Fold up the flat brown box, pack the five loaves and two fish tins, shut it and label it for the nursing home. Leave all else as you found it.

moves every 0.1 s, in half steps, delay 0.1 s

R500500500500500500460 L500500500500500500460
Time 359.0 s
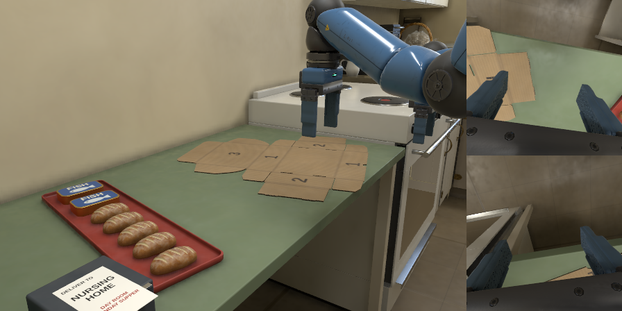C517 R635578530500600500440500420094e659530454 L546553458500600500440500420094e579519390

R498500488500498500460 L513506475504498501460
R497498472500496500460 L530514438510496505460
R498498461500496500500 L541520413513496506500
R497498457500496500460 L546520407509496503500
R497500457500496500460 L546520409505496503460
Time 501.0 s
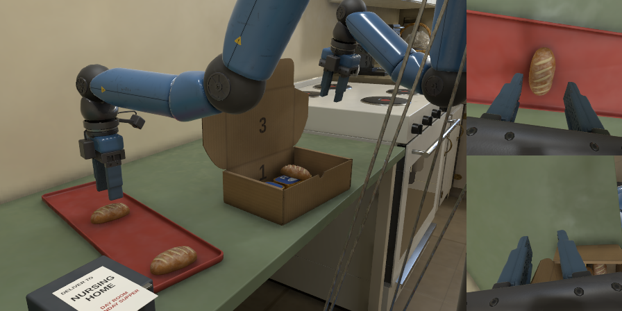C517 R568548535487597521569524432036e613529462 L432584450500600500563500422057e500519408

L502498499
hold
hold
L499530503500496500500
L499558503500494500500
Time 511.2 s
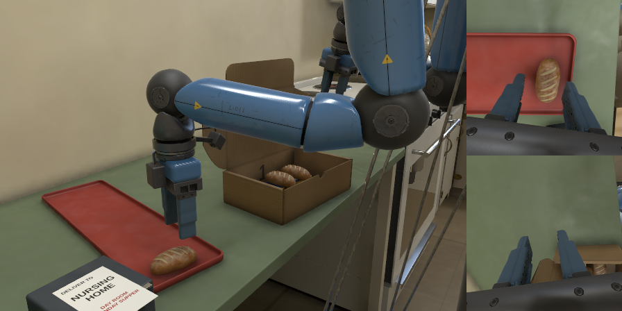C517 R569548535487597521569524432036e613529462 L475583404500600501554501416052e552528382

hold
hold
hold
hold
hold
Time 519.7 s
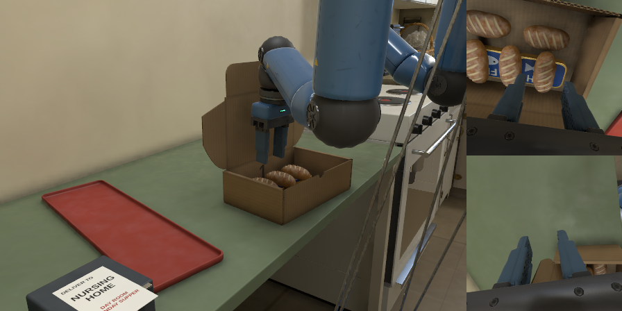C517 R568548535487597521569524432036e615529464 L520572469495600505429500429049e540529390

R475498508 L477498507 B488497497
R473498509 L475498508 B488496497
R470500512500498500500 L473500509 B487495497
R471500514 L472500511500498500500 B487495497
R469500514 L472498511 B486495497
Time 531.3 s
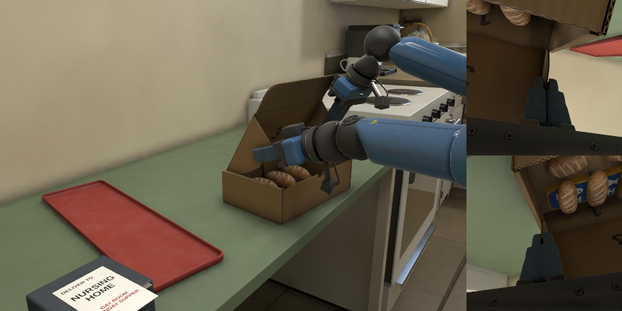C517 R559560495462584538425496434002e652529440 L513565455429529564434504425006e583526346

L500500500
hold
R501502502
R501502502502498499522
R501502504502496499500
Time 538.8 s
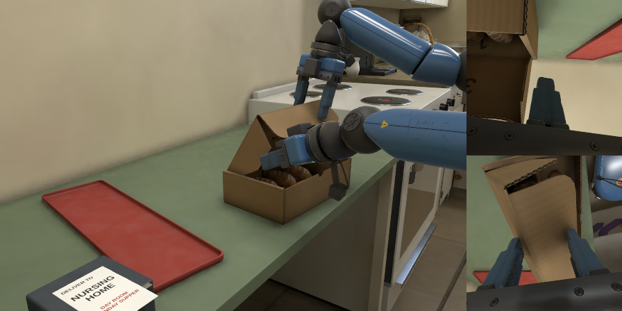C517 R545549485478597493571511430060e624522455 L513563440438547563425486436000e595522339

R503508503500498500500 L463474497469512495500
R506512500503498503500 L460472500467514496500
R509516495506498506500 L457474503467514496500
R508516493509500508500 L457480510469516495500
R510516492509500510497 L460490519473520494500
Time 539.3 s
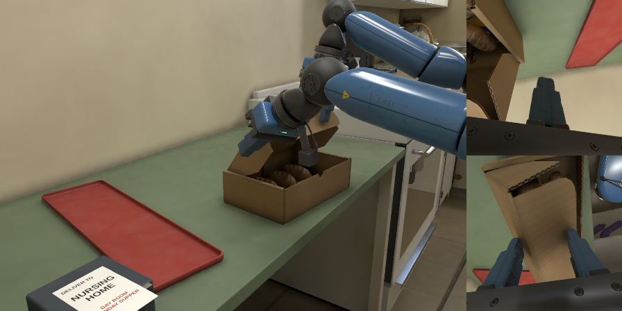C517 R546552484474597496571516432060e628524453 L502556441448567553416473453000e589527354

R510516491509500510500 L461502529475524493500
R510516491509500510500 L462512540479528494500
R510516491509500510500 L464520550483530493500
R510516491509500510497 L467526553483532493500
R510518491509500510500 L467528553484532495500
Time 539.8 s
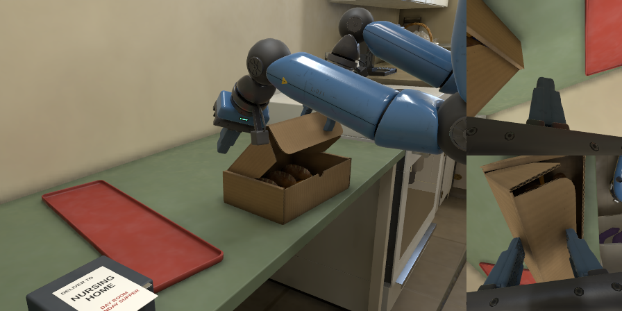C517 R549556482465594505569530434055e638527447 L492560452467580551406472483000e570529372

R510518491509500510500 L467528555485532494500
R508516491509500510500 L470526556485532492500
R506514494507500508500 L476526556485532492500
R505508496 L493526555485534492500
R502502499501500502500 L509524554485534492500
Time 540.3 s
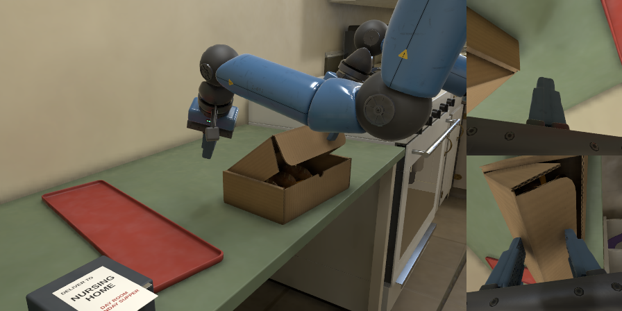C517 R550559480458590512566539436055e646529443 L485568468488588546404478518000e551524388

L528522554485532494500
L543522555485532494500
L552522557484532495500
L552520557483532493500
L552522557485532492500
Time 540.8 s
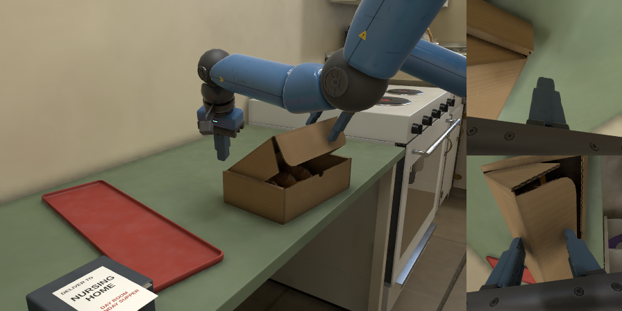C517 R550559480458590512566539436055e646529443 L495574482505594534413488547000e545519400

L554522556487532494500
L556522555487528494500
L562522555488522495500
R500502500 L573524556493514498500
L565522546
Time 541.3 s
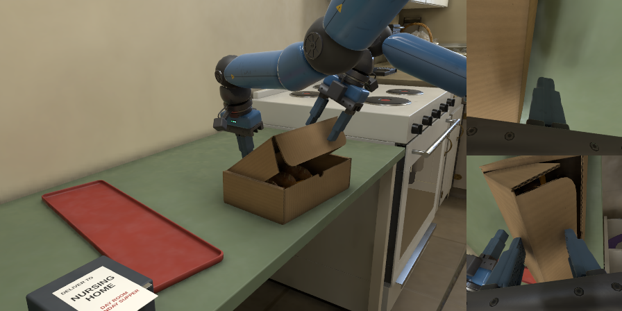C517 R550559480458590512566539436055e646529443 L511581498517597519427500569000e542507419

L535510524
L508502506
hold
hold
hold
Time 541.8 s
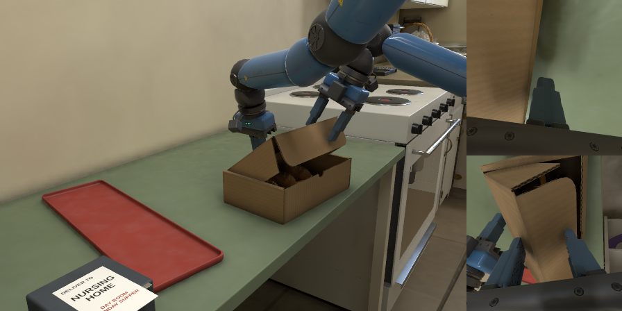C517 R551559480458590512566540436055e646529443 L518583503517597519428500569000e544504424

hold
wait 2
R500502500503500501500 L508502491
R501502502506500504494 L516502484
R501506502513500513500 L513500487
R499510503519500521490
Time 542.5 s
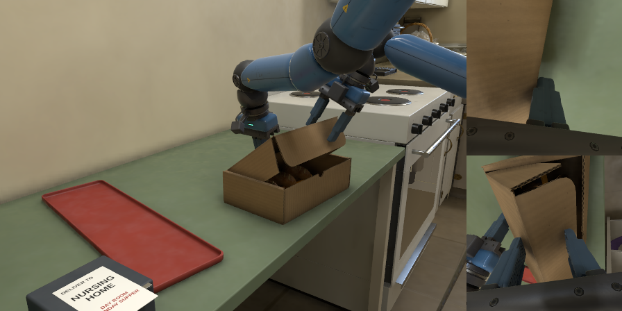C517 R551560480454587516564546438055e649529441 L520583500517597519428499569000e546507421

R500514500523500524492
R502518499523500524496
R505522496523500526500
R508528493523500524500
R511538490521500520500
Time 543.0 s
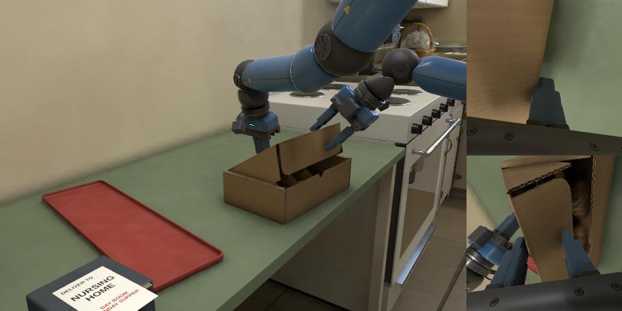C517 R551565479436569533551571451047e665529436 L520583500517597519428499569000e546507421

R511540490516498516500
R510526491509498510500
R505510496503500503500
hold
hold
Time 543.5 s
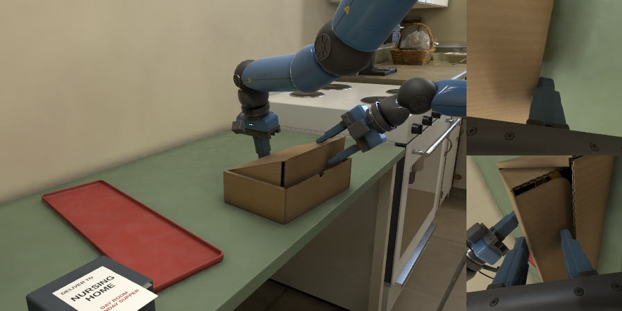C517 R553570477431561538545578457045e671528435 L520583500517597519428500569000e546507421

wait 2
R502502499490500489504
R503502497481500479506
R505502496477500476500
R505504496475500476509 L495496497
R504504494475498476500 L466478480
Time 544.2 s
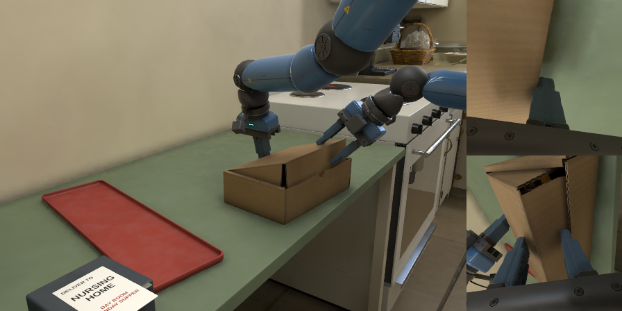C517 R554571477439574530554566448050e666529435 L520583500517597519428500569000e546507421

R506502494477498474500 L435460460500498500500
R506508494477500474500 L426462440
R506512494477500474504 L428470427
R506514492477500474500 L430474422
R506516494475500475500 L432474421
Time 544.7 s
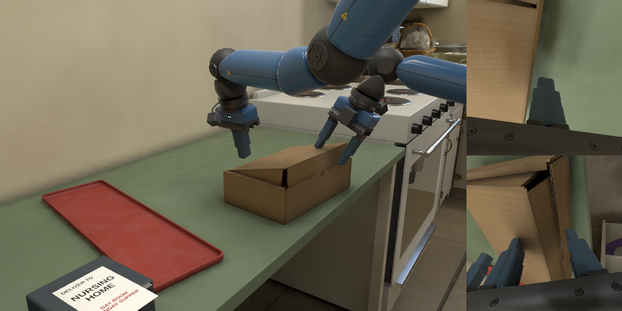C517 R556572475458590511567539437058e654529440 L505575488517597519427500569000e542511413

R506524494477500476500 L438476419
R505530496481500479500 L444478417501500502534
R503532497487500485500 L458484411502498508500
R502526499494500494500 L473488404504496513500
R502514499 L486494397506496517500
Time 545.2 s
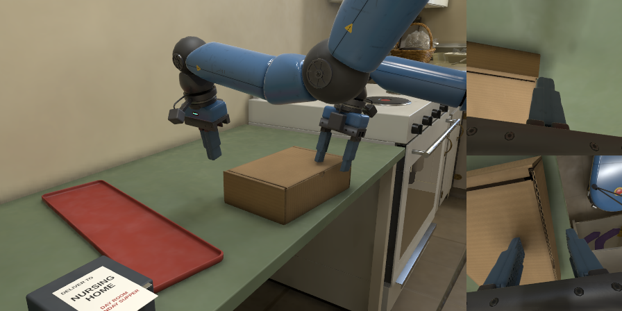C517 R557579474477597493572512432058e643528445 L488569464515597521427497568000e539517399

R504512499499500498503 L491496396507496516500
L492498397507494516500
L490498398506494519500
L492498397506494519500
R502512499 L494498397508496518500
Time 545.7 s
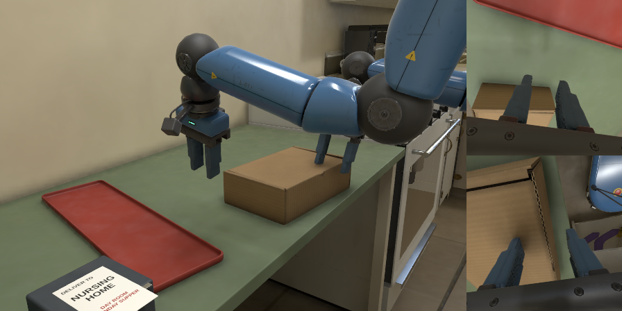C517 R557579474478597493572512432061e643528445 L485567432495596529426477563034e558528377

L492498397508496518500
L492498397506494517500
L492498397506494519500
L491498396506494519500
L492498397508496518500
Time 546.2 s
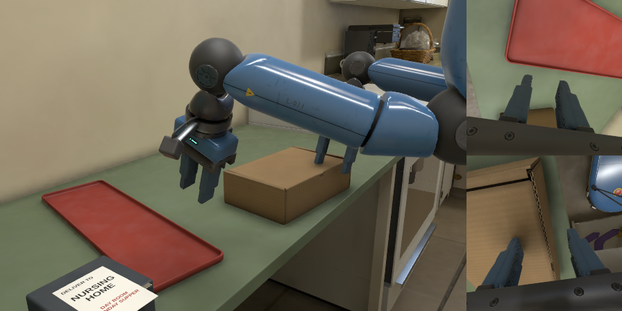C517 R557579474477597493572512432061e643528445 L483566402477591535428459557034e575529368

L492496397508496518500
L491496396506494517500
L491498396506494517500
L489498396506494519500
L490500398508494518500
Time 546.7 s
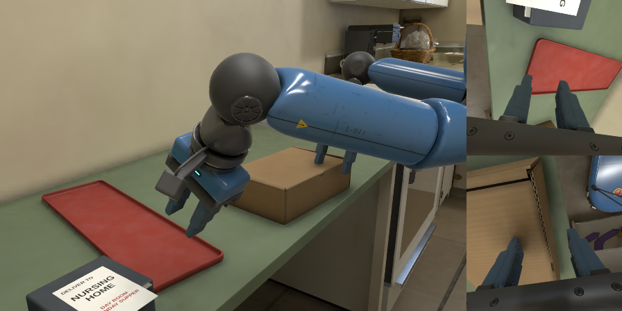C517 R557579474477597493572512432061e643528445 L482565376461583540434445551034e581529370

L490500398508494518500
L487506401506494519500
L473528416506494519500
L462546436508496518500
L474534464504496511500
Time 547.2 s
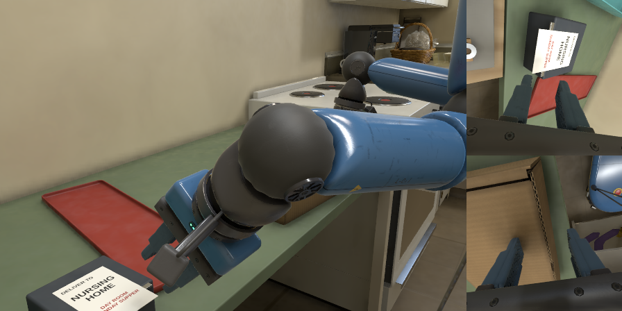C517 R557579474477597493572512432061e643528445 L478567348445571544443429542034e575529369

L491512490501498504500
hold
L499500503
hold
L497504503
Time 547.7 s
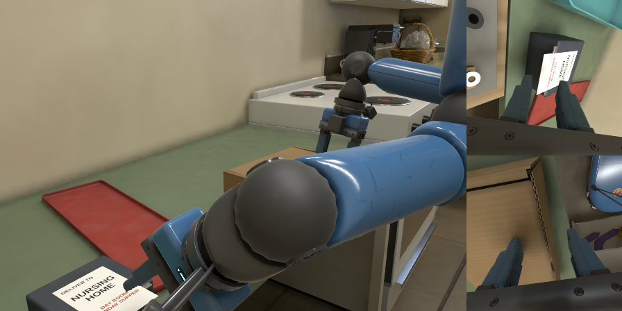C517 R557579474477597493572512432061e643528445 L475571344440566545447425540034e572529367

L489518512
L482532523
L476530525
L476520523
L475512521
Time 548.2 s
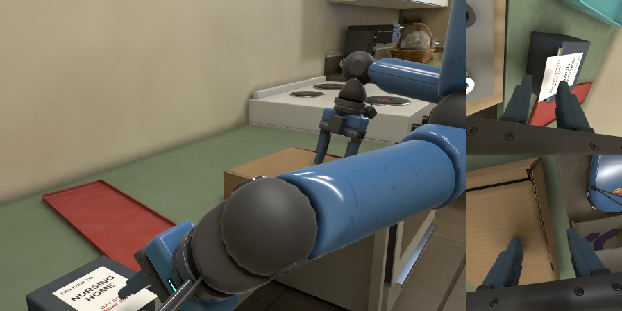C517 R557579474477597493572512432061e643528445 L471577348440567545447425540034e571529366

L477506520500500500466
L483498514
L491492505
L497488503
L495484504
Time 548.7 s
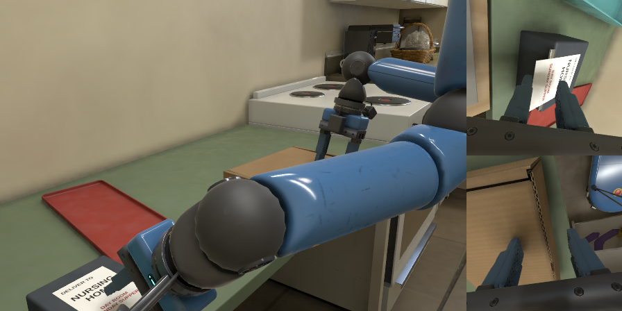C517 R557579474477597493572512432061e643528445 L467578351441567545446426540026e570529365

L490492508
hold
hold
R500504500 L507468496
R500498500 L516426491
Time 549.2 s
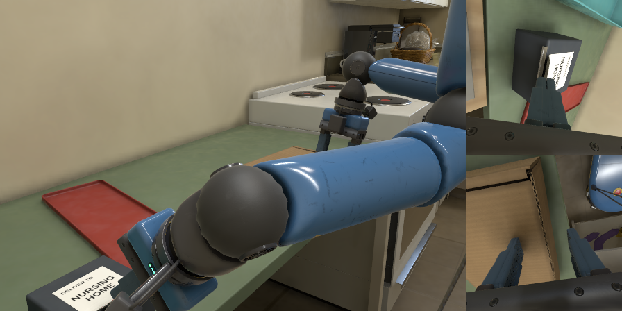C517 R557579474477597493572512432061e643528445 L467574351440566545447425539000e570529366

R500492500 L523414501497500499500
R502486499 L522428522497502497500
R502482499 L515452554497504497500
R500482500498500501460 L508476582499504496500
R497486503498500501460 L502492598498504494500
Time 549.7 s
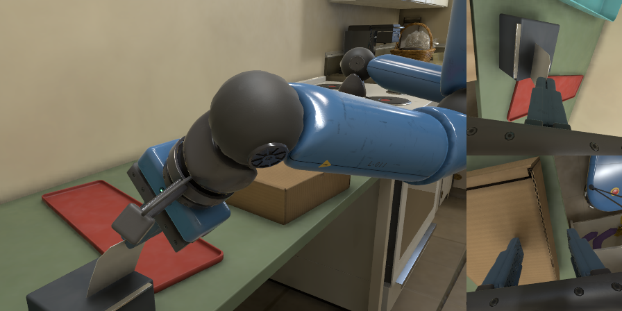C517 R557577474478597492572511432061e642528445 L471557356442568544446427542000e574530368

R494488508500500500460 L502496602496504495500
R491490511 L504498604496504495500
R490492514499500498460 L507498605496504495500
R490494516499500498463 L512496601497504497500
R487494519 L519496597
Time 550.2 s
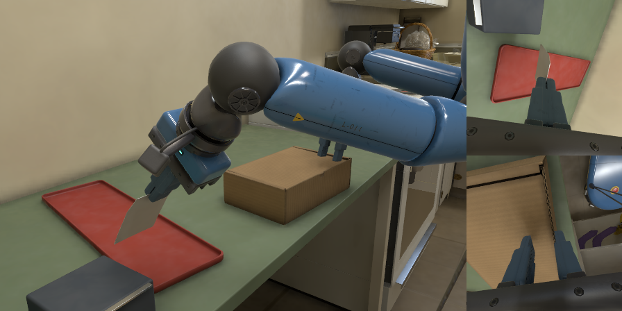C517 R555574477479597491573509432021e638527447 L473555387448573543444432547000e582529369

R485496520 L525498595499502498500
R485496520497500499500 L531500595501504497500
R486496521 L538498591503504501500
R488496521 L546500588
R487496519 L555502585503502503500
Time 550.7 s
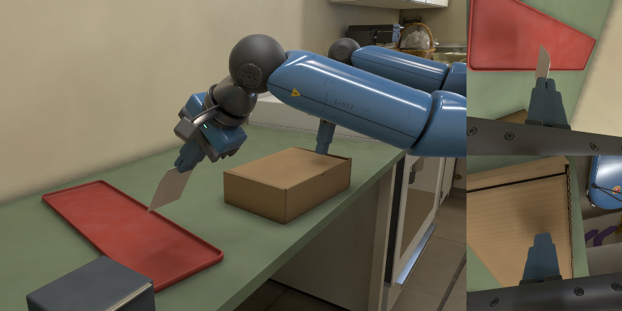C517 R551573482480597490573508432000e633526451 L481555413449574544444433549000e586529364

R485496520499500498500 L560500581506504504500
R485496520 L566502580506504504500
R487496519497500499500 L568502579506502506500
R485496520 L570502578506502506500
R485496520 L572502578506502506500
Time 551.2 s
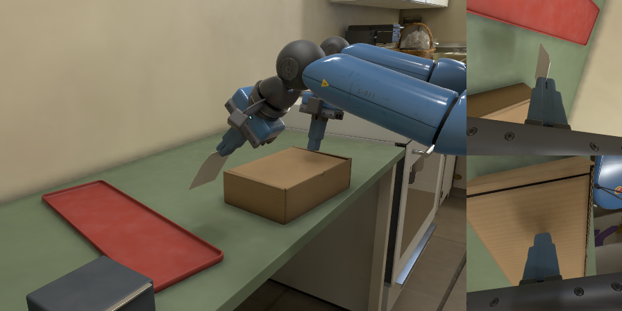C517 R547571488481598489573506432000e627523455 L499555436446569548449428547000e588527354

R485496520 L572502578508502506500
R487496519499500498500 L572504578508502504500
R485496520 L570502580506502504500
R486496521 L570502580506502506500
R486496521498500501500 L572502580506502506500
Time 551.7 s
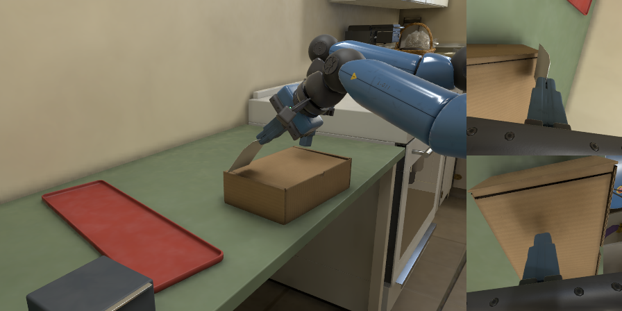C517 R543570493482598488573505432000e622520460 L519556458443563552454422543000e579528354

R487496519497500499500 L568506574506502504500
R485496520 L551522553505502503500
R484496516 L532540527
R474500492503500497500 L518544505499502498500
R462504466508502491500 L513542489496502495500
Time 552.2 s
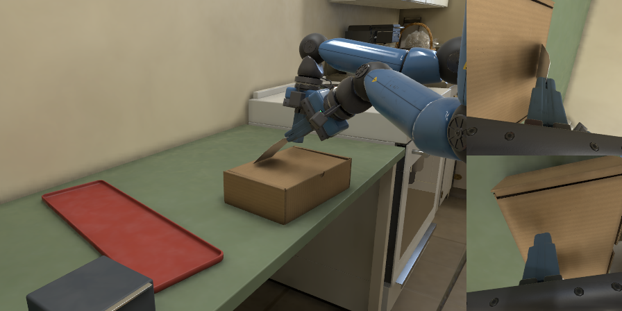C517 R540570498483598487573504432000e617517463 L532561473441559555457419540000e575529361

R457506453510502491500 L512542486496500495500
R457506451510500492500 L511540488496500495500
R457508453510500492500 L508536491496500495500
R462506460508500493500 L506534494497500497500
R477504476 L505520496497500499500
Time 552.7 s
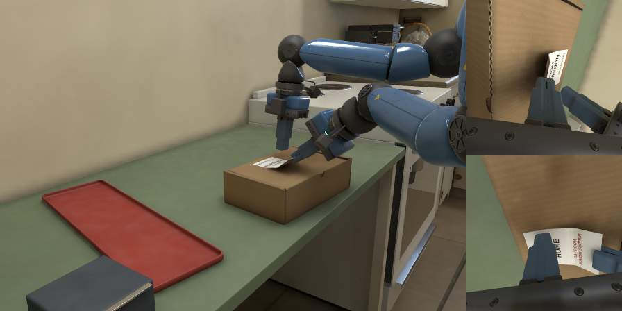C517 R527572485491600496573504431000e606512458 L535573470444563553454422543000e575529359

hold
R502500499500500500500 L502506499
hold
R498502501
R482516502501500497500
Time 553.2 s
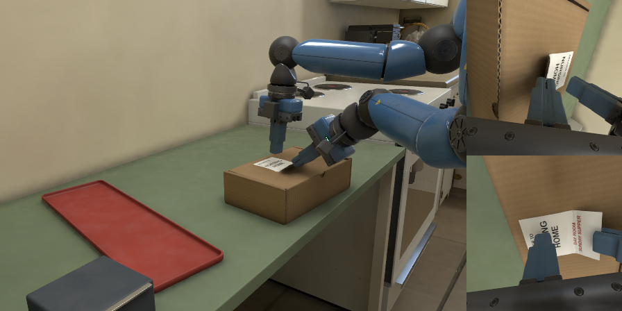C517 R525572483492600497573504432000e605511457 L536574470443563553454422543000e575529359

R469530502503500497500
R477532501
R492530501 L502506499497500497512
R500518500500500500500
L502506499
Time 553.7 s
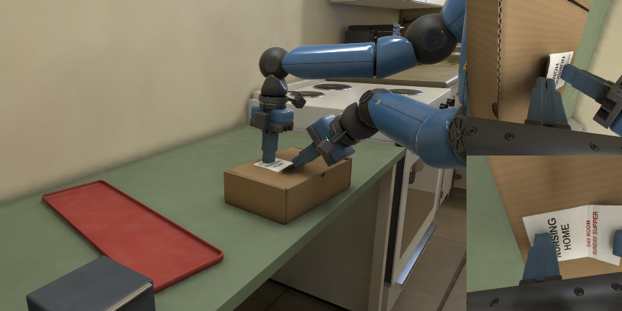C517 R521578483494600499573504431000e598506459 L536574470443563553454422543000e575529359

hold
hold
hold
hold
hold
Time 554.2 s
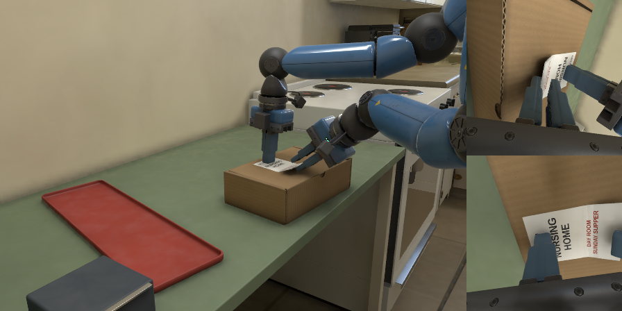C517 R521578483494600499573504431000e598506459 L536575469444564553453423544012e575529359

R500512500 L499500498
R500498500 L507494483
R505486496 L514488466500500500528
R526486477 L515486455
R546498455 L509482451
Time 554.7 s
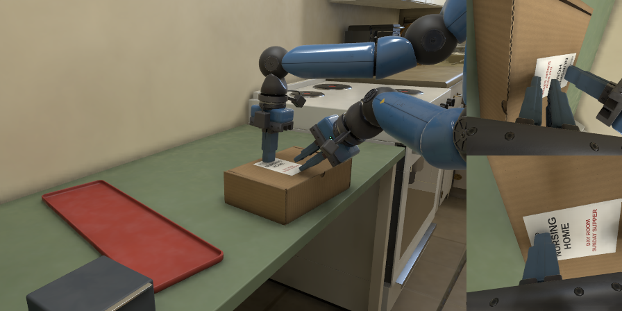C517 R521577483494600499573503432000e602510457 L538573464444564552453423544012e575528352

R537514465 L487476447499500498500
R515524487 L463474445
R500520500 L448474443497500499500
R499512503 L442474443497500499500
R501500502 L442472445497500499500
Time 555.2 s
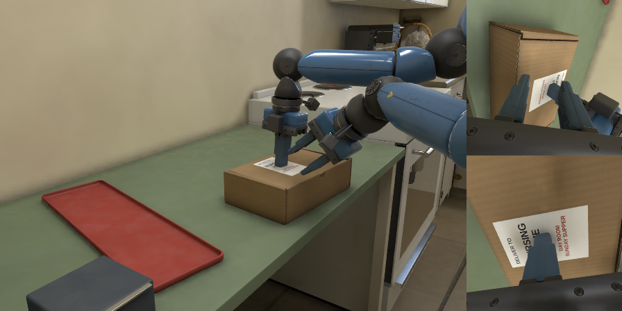C517 R528578477493600499573504432000e607513454 L532567450445565552452424545040e580525342

R503488497 L448474450497500499500
R526486477 L469484468
R545496458
R538514467 L501496497
R513524487
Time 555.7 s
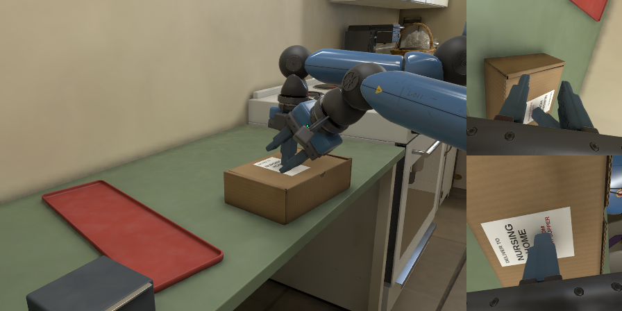C517 R534577471494600499573504432000e615519450 L522562440446567551452426546040e589523338

R499518498
hold
R498516501
hold
hold
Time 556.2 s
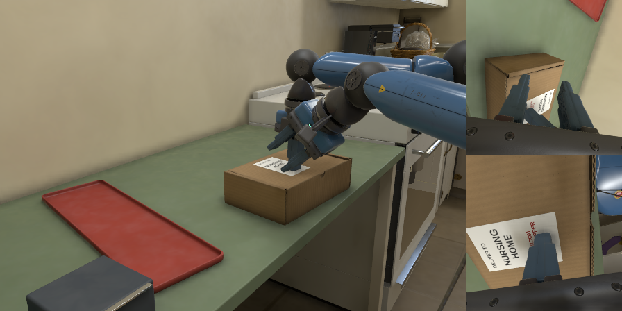C517 R534579471494600499573504432000e615519450 L522562440446566551452425546040e589523338

hold
hold
L495502504
hold
hold
